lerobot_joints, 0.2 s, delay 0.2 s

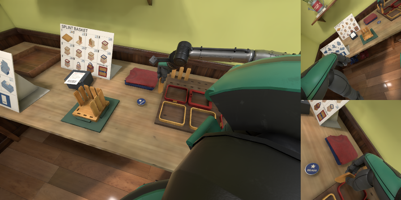R joints 89 103 -99 121 51 -55 60, 406 -470 166, 1 0 -100, 89 -45 1, 3, tips 15 37 124, 24 54 126, 6 55 125, -10 42 56, -22 42 51. L joints -14 94 58 86 119 -103 -37, 361 456 487, 0 1 -100, -66 75 1, 96, tips 15 12 123, 21 -106 124, 4 -106 125, -13 -107 122, -28 -104 102. Torso joints 310. Base. Head -44 45. Camera 85 -57 566, 47 -49 -73, -69 -72 4
{"right_j1.pos": 89.2, "right_j2.pos": 102.7, "right_j3.pos": -99.1, "right_j4.pos": 121.2, "right_j5.pos": 51.3, "right_j6.pos": -54.7, "right_j7.pos": 59.6, "right_grip.pos": 3, "right_thumb_x.pos": 14.7, "right_thumb_y.pos": 36.7, "right_thumb_z.pos": 124.0, "right_index_x.pos": 23.7, "right_index_y.pos": 54.1, "right_index_z.pos": 125.7, "right_middle_x.pos": 6.1, "right_middle_y.pos": 55.2, "right_middle_z.pos": 125.2, "right_ring_x.pos": -9.9, "right_ring_y.pos": 42.4, "right_ring_z.pos": 55.9, "right_little_x.pos": -21.8, "right_little_y.pos": 41.6, "right_little_z.pos": 50.6, "left_j1.pos": -13.8, "left_j2.pos": 93.7, "left_j3.pos": 57.9, "left_j4.pos": 86.5, "left_j5.pos": 119.0, "left_j6.pos": -103.2, "left_j7.pos": -36.6, "left_grip.pos": 100, "left_thumb_x.pos": 15.0, "left_thumb_y.pos": 12.0, "left_thumb_z.pos": 123.1, "left_index_x.pos": 21.1, "left_index_y.pos": -105.7, "left_index_z.pos": 124.2, "left_middle_x.pos": 4.0, "left_middle_y.pos": -106.2, "left_middle_z.pos": 125.3, "left_ring_x.pos": -12.5, "left_ring_y.pos": -106.9, "left_ring_z.pos": 121.5, "left_little_x.pos": -28.1, "left_little_y.pos": -104.4, "left_little_z.pos": 102.2, "t1.pos": 310.4, "forward.pos": 0.0, "left.pos": 0.0, "turn_left.pos": 0.0, "pan.pos": -43.8, "tilt.pos": 44.6}

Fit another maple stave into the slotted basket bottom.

{"right_j1.pos": 86.9, "right_j2.pos": 93.6, "right_j3.pos": -97.3, "right_j4.pos": 127.4, "right_j5.pos": 48.0, "right_j6.pos": -56.7, "right_j7.pos": 63.2, "right_grip.pos": 0, "right_thumb_x.pos": 16.9, "right_thumb_y.pos": 54.0, "right_thumb_z.pos": 117.7, "right_index_x.pos": 21.4, "right_index_y.pos": 45.0, "right_index_z.pos": 122.2, "right_middle_x.pos": 5.6, "right_middle_y.pos": 47.5, "right_middle_z.pos": 121.5, "right_ring_x.pos": -10.4, "right_ring_y.pos": 41.9, "right_ring_z.pos": 56.5, "right_little_x.pos": -21.1, "right_little_y.pos": 40.8, "right_little_z.pos": 51.3, "left_j1.pos": -13.8, "left_j2.pos": 93.7, "left_j3.pos": 57.9, "left_j4.pos": 86.4, "left_j5.pos": 119.0, "left_j6.pos": -103.2, "left_j7.pos": -36.6, "left_grip.pos": 100, "left_thumb_x.pos": 15.0, "left_thumb_y.pos": 12.0, "left_thumb_z.pos": 123.1, "left_index_x.pos": 21.1, "left_index_y.pos": -105.7, "left_index_z.pos": 124.2, "left_middle_x.pos": 4.0, "left_middle_y.pos": -106.2, "left_middle_z.pos": 125.3, "left_ring_x.pos": -12.5, "left_ring_y.pos": -106.9, "left_ring_z.pos": 121.5, "left_little_x.pos": -28.1, "left_little_y.pos": -104.4, "left_little_z.pos": 102.2, "t1.pos": 310.3, "forward.pos": 0.0, "left.pos": 0.1, "turn_left.pos": 0.0, "pan.pos": -43.8, "tilt.pos": 44.6}
